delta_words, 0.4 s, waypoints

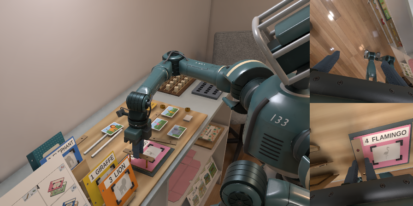R -41 749 958, 1 100 0, 46 0 89, 19. L 141 562 377, 0 100 0, -28 0 96, 110. Base. Camera 827, 1 49 87, 100 -2 0

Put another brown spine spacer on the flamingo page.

R left 1 down 3 tipaway 0 close 19 L right 0
